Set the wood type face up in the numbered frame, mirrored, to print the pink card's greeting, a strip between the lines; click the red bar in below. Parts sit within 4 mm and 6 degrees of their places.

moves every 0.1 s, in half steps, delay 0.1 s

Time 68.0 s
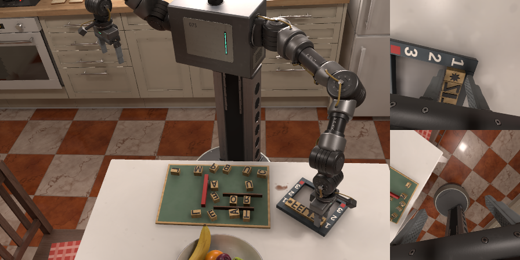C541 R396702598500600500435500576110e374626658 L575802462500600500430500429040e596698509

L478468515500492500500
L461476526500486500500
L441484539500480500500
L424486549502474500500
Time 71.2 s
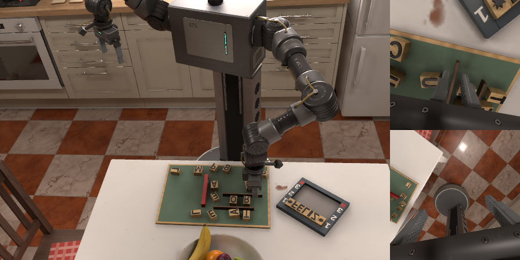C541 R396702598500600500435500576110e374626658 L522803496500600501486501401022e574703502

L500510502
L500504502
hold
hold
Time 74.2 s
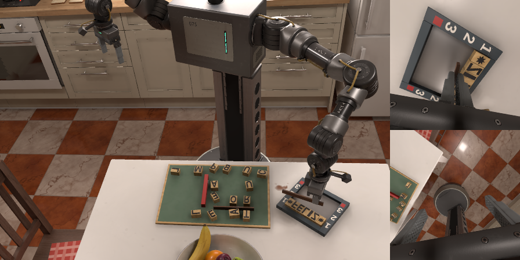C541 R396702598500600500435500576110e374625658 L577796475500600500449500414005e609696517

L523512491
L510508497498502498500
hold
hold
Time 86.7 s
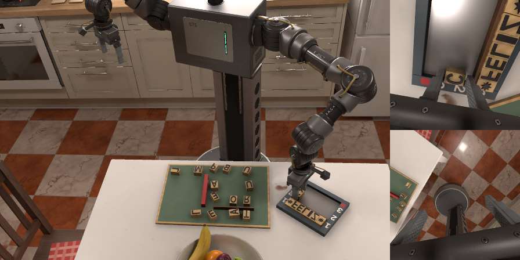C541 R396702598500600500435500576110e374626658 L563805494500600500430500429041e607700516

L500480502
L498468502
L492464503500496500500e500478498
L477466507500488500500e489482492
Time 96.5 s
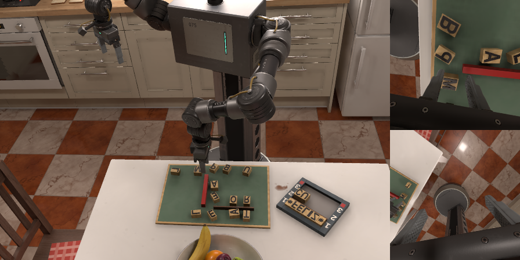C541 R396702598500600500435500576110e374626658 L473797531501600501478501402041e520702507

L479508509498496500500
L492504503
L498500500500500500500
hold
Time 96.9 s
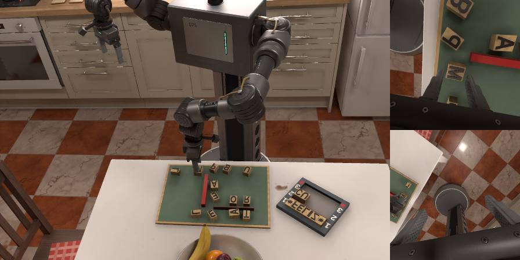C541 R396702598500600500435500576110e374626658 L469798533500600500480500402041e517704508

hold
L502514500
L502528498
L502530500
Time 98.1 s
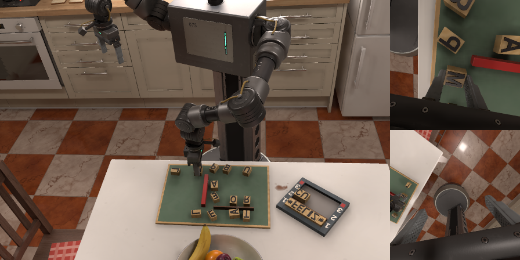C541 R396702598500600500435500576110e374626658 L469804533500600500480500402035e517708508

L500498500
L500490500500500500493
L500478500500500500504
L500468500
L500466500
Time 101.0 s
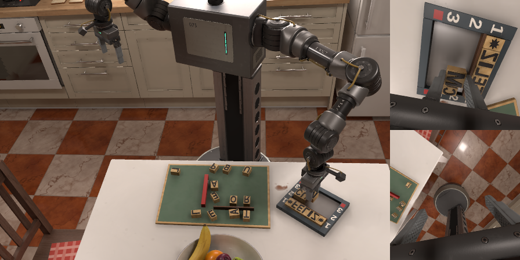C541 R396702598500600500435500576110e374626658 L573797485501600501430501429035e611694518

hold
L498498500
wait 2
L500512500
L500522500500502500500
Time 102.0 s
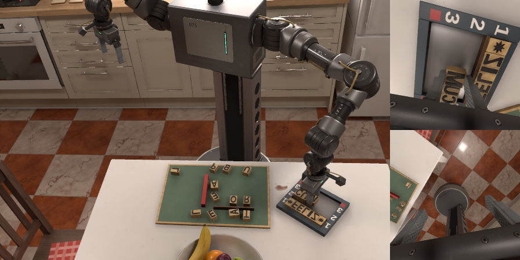C541 R396702598500600500435500576110e374626658 L573803484501600501430501429035e609697516

L496510503
hold
L500502502
L500502502500500502500
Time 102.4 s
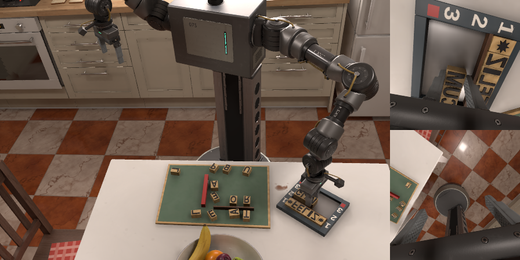C541 R396702598500600500435500576110e374626658 L572805485501600500430501429035e608698516

hold
hold
L500502502500500500510
L500502502500500500506
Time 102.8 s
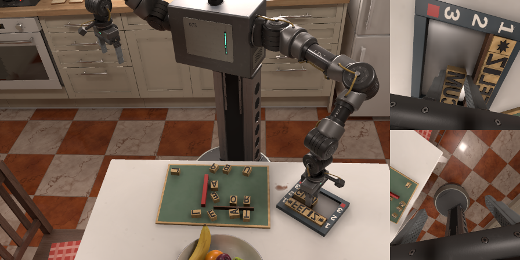C541 R396702598500600500435500576110e374626658 L572805485500600500430500429035e609698516

hold
hold
L500496500
L500486500
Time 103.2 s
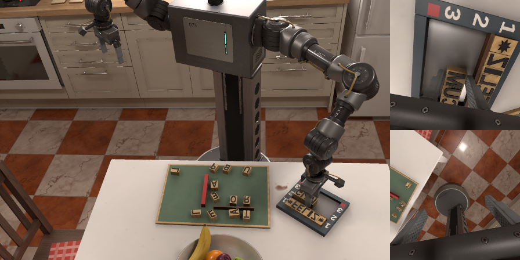C541 R396702598500600500435500576110e374626658 L572805485500600500430500429041e609698516

L498474500
L492468503
L483468509500498500500
L466474519
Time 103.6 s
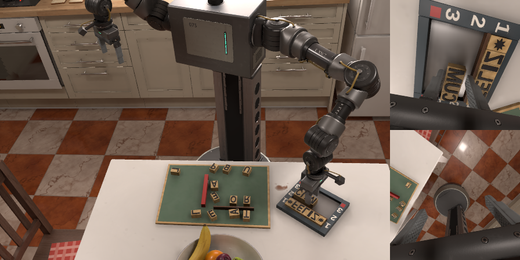C541 R396702598500600500435500576110e374626658 L571800485500600500430500429041e610696517

L446482532500496500500e482488486
L422486544500494500500
L403488555500492500500
L388490565502492500500
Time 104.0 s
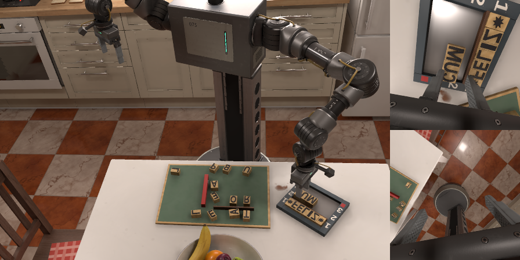C541 R396702598500600500435500576110e374625658 L559796492500600500432500427041e604694513

L379490570502492500500e410500453
L375492571502490500500
L373496571500490500500
L375498571500490500500
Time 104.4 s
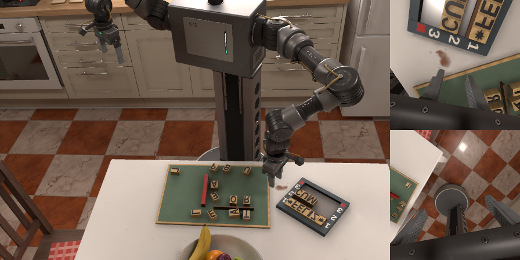C541 R396702598500600500435500576110e374625658 L535794506500600500437500422041e584695504

L377500571500490500500e364508467
L377502571500490502500
L377506571500492500500
L383506568502492500500
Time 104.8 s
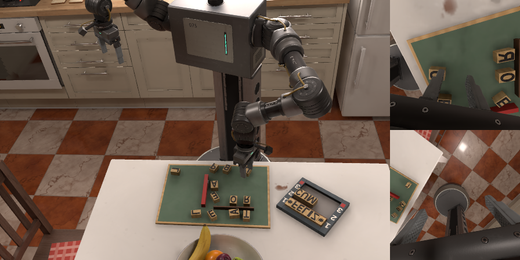C541 R396702598500600500435500576110e374626658 L511795520500600500442500418041e556698499

L392510562502492500500
L412510551500492502500e399514515
L431512540
L455510527500496500500
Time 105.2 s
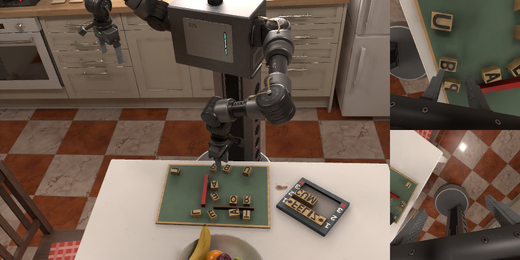C541 R396702598500600500435500576110e374625658 L490797532500600500447500415041e534701502

L474510516500498500500
L489506506
hold
hold
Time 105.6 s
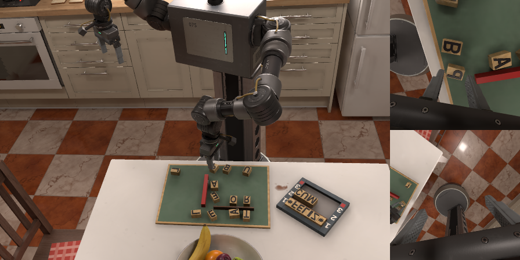C541 R396702598500600500435500576110e374626658 L485798535500600500448500415041e529703504

hold
hold
L500514500500504500500
L500526500500508500500
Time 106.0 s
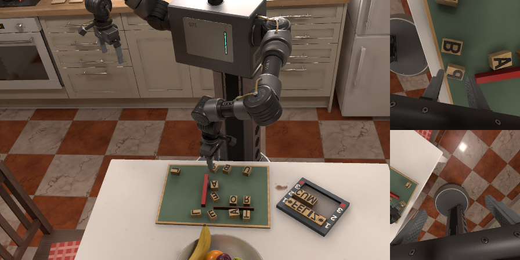C541 R396702598500600500435500576110e374626658 L485799535500600500447500415041e529703504

L500528500
L500518500
L500510500
L500504500
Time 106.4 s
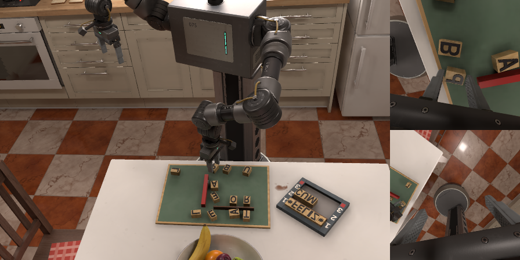C541 R396702598500600500435500576110e374626658 L485804535500600500445500417041e529707504

hold
hold
L500500500500500500490
hold
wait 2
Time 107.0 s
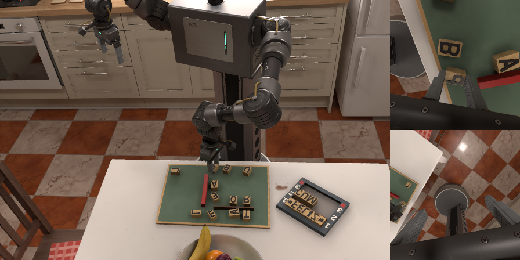C541 R396702598500600500435500576110e374626658 L485804535500600500445500417035e529707504

L500494500
L500486500500500500494
L500474500
L500468500
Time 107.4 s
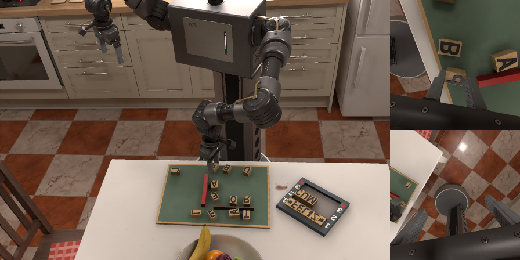C541 R396702598500600500435500576110e374626658 L485801535500600500445500417035e529705504

L504464499
L509466495
L524472486
L541480474500502500500e549478487
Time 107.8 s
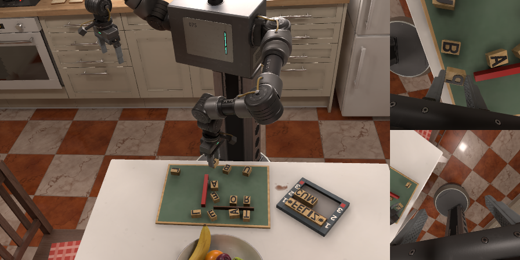C541 R396702598500600500435500576110e374626658 L487794534500600500445500417035e532700502

L563488462500504500500e571480486
L582492452500506500500e599480484
L599492443500506500500e618484489
L610494437502506500500e635486496
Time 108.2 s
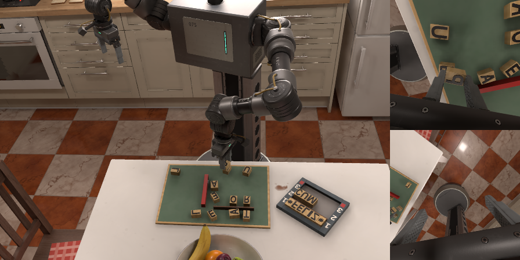C541 R396702598500600500435500576110e374626658 L502792525500600500442500419035e550696500

L615494433500506500500e640482506
L615496431500506500500
L617498430500508498500
L617500430500508498500
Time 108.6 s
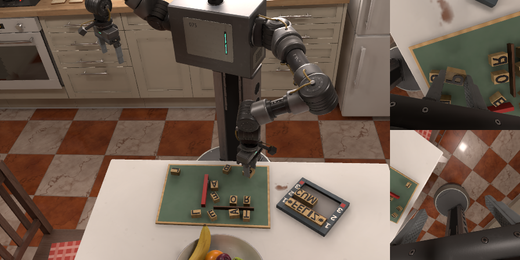C541 R396702598500600500435500576110e374626658 L525792511500600501438500422035e578694502

L617502430500506500500
L615506433498506500500
L615506433498506500500e589494542
L613508433498508498500e570494538
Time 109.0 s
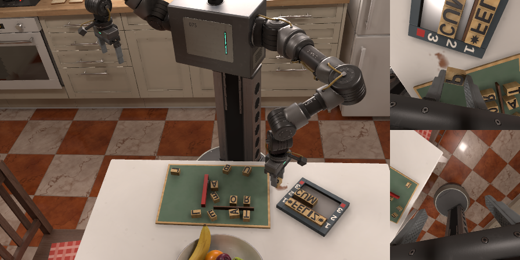C541 R396702598500600500435500576110e374626658 L549793497500600500434500425035e599693510

L611508433500508498500e558496536
L604512436500506500500
L593512446500504500500
L577512456498504500500
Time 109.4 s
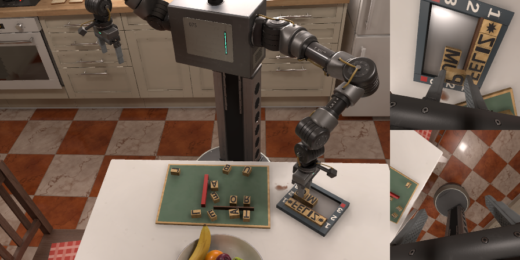C541 R396702598500600500435500576110e374626658 L570795484500600501431500427035e610693517

L554512468498504498500
L531510479
L515508490
hold
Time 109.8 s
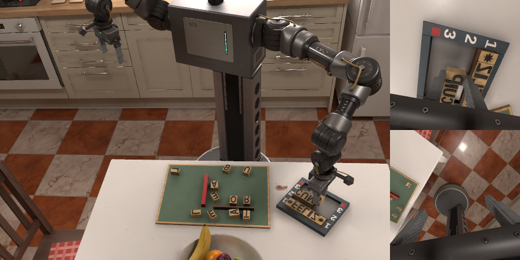C541 R396702598500600500435500576110e374626658 L578797479500600500430500429035e611694518

hold
hold
L500510500
L502522500
L502530500
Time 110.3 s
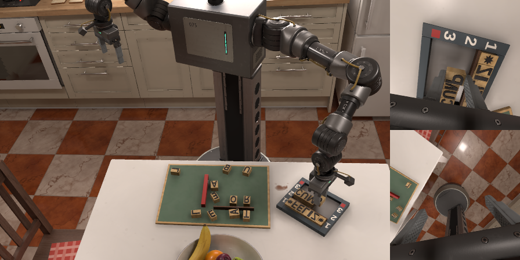C541 R396702598500600500435500576110e374626658 L578798479500600500430500429035e611695518

L500528500
L498522502
L496514503
L496508503
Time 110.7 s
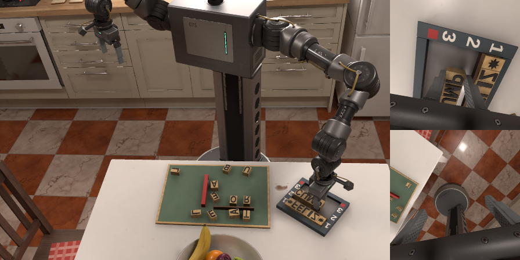C541 R396702598500600500435500576110e374626658 L578804479501600500430500429035e609697517

L498506502
hold
hold
L500500500500502500510
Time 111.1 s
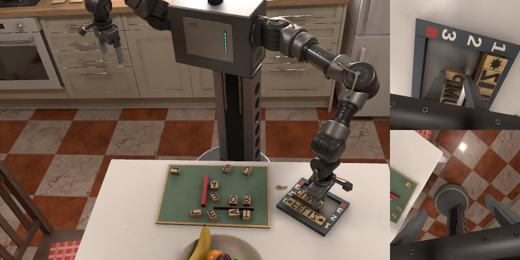C541 R396702598500600500435500576110e374626658 L578804480500600500430500429035e609698517

L500500500500502500506
hold
hold
hold
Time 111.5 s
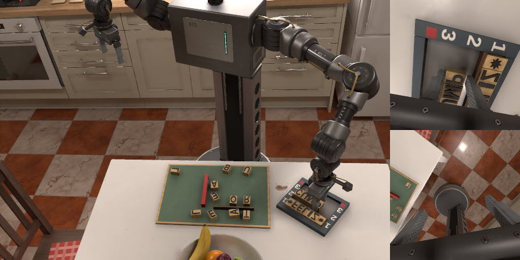C541 R396702598500600500435500576110e374626658 L578805480500600500429500429041e609698517

L498488500
L498474502
L492466503
L485470506500502500500
L464478515502508500500e489484492
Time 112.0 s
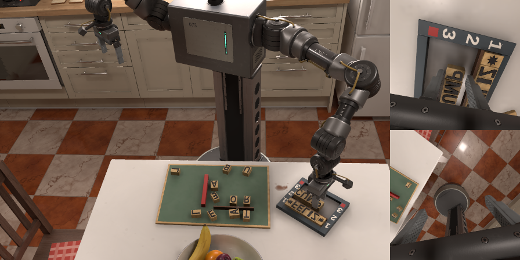C541 R396702598500600500435500576110e374626658 L576800480500600500429500429041e611696517

L443486525502514500500
L416490535500520500500
L397490541500524500500
L380490548500526500500
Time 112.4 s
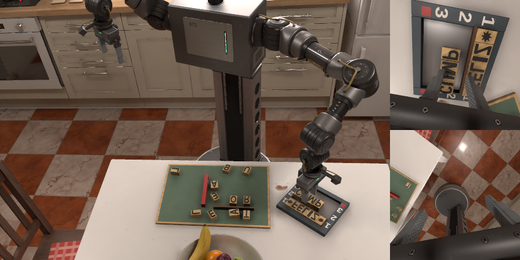C541 R396702598500600500435500576110e374625658 L564797486500600500422500437041e604694513

Re502500500 L372490553502528500500e417494456
L367492556502530502500e400494452
L368492554500530502500
L368494554500530500500
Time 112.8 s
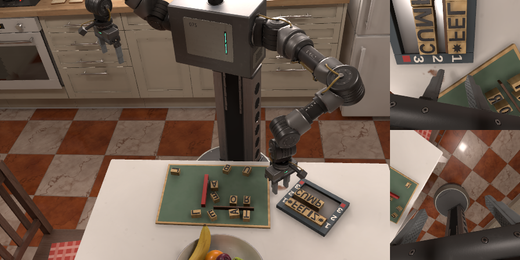C541 R396702598500600500435500576110e374625658 L538795496500600500411500454041e586693505

L369496556500530500500
L368498554500530500500e367504475
L366498554500530502500e366502485
L366500554500530500500e360504494
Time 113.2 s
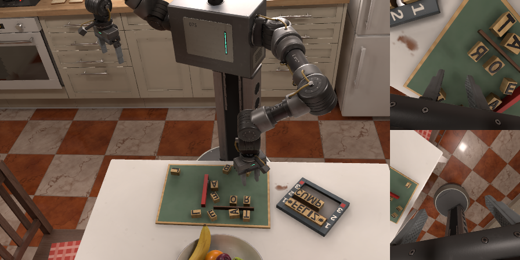C541 R396702598500600500435500576110e375626658 L512795507500600500404500473041e560694499

Re496496499 L369500556500530500500e361506506
L369504556500530500500e361510516
L368502554500530502500e366504526
L369508556502530500500
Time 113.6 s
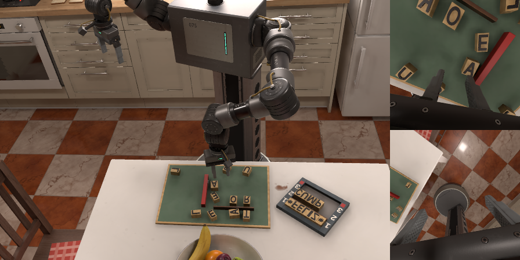C541 R396702598500600500435500576110e374625658 L485794518500600500400500494041e531696502

L372506553500530500500
L376506552500528502500
L388508547500526502500
L405508538500522502500
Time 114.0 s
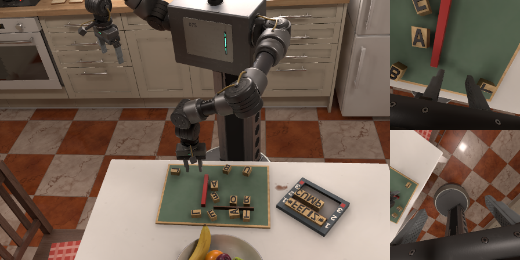C541 R396702598500600500435500576110e374626658 L460796529501600500401500514041e507698512

L426508531500518500500
L452508519498510500500
L473508510498506502500
L488504504
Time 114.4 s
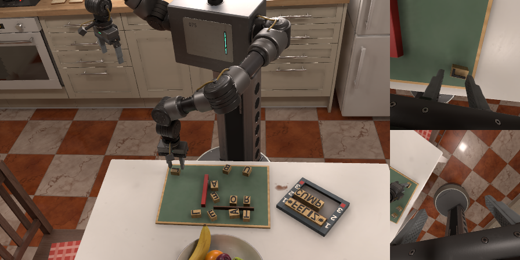C541 R396702598500600500435500576110e374626658 L446798534501600500403501525041e497700520

hold
hold
hold
hold
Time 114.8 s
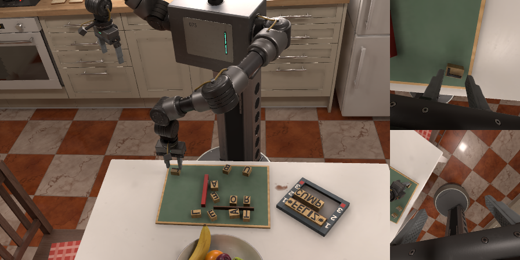C541 R396702598500600500435500576110e374626658 L445798535500600500403500526041e497700520

L502514498
L502528498
L502530500
L500522500
hold
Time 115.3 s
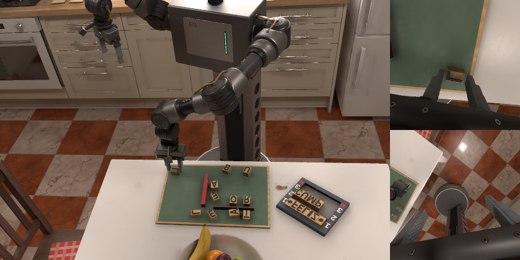C541 R396702598500600500435500576110e374626658 L445803534500600500403500526041e496704520

hold
hold
L502500500500500500490
hold
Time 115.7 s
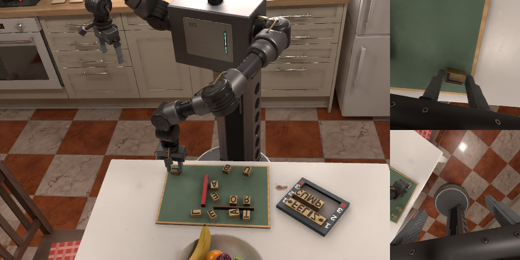C541 R396702598500600500435500576110e374626658 L445804534500600500403500526041e496704520

hold
hold
L500498500
L500490500500500500494
L500480500
